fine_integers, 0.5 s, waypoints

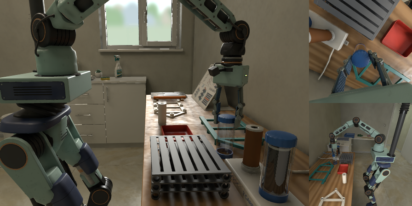R 613 -85 133, -1 0 -100, -73 68 1, 57. Base. Camera 350 -767 354, 2 97 -23, 100 -3 -1
61275,-8528,13332,12562,-28726,-67,5714,0,0,0

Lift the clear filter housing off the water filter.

61302,-8525,13370,12576,-28722,-72,7634,-13,2,-3
